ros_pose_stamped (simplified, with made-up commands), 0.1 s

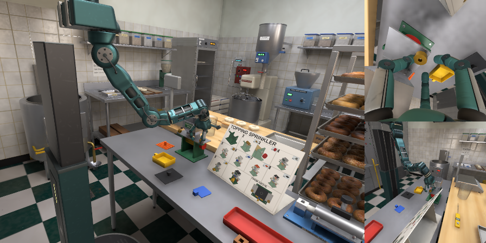R 554 -152 149, -1 21 -98, -100 -8 -1, 44, tips 0 -32 153, 26 15 152, -26 15 152. Base. Camera -288 -886 634, 65 69 -32, 74 -67 6
pose: {position: {x: 0.5545, y: -0.1516, z: 0.1487}, orientation: {x: -0.730, y: 0.675, z: 0.076, w: 0.075}}
gripper: {position: 0.0444}
thumb: {thumb_x: 0.0000, thumb_y: -0.0316, thumb_z: 0.1531}
index: {index_x: 0.0260, index_y: 0.0150, index_z: 0.1523}
middle: {middle_x: -0.0259, middle_y: 0.0150, middle_z: 0.1523}
base: {forward: 0.0000, left: 0.0000, turn_left: 0.000}

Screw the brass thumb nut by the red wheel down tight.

pose: {position: {x: 0.5431, y: -0.1850, z: 0.1492}, orientation: {x: -0.730, y: 0.675, z: 0.074, w: 0.076}}
gripper: {position: 0.0436}
thumb: {thumb_x: 0.0000, thumb_y: -0.0306, thumb_z: 0.1525}
index: {index_x: 0.0252, index_y: 0.0147, index_z: 0.1523}
middle: {middle_x: -0.0253, middle_y: 0.0149, middle_z: 0.1523}
base: {forward: 0.0001, left: 0.0000, turn_left: 0.001}
